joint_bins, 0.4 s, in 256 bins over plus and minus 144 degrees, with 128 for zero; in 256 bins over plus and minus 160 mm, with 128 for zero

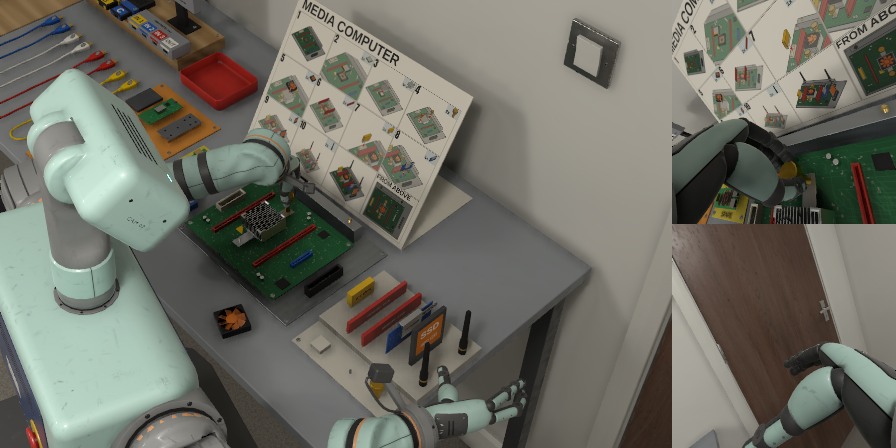R joints 1 14 -12 143 11 -72 111, 439 -177 257, 72 60 -34, 67 -73 11, 81, tips 13 -10 103, 18 89 104, 3 90 105. L joints 14 41 -7 106 45 -110 100, 459 413 64, 0 0 -100, -66 -75 0, 16, tips 14 -24 104, 18 -52 105, 3 -53 105. Torso joints 290. Base. Camera -85 -733 1306, 34 61 -72, 88 -48 1

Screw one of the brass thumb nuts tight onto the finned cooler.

128 128 128 128 128 128 128 255 128 128 128 128 128 128 128 128 128 124 144 125 124 148 167 71 5 127 128 128 128 128 128 128 128 128 128 128 128 128
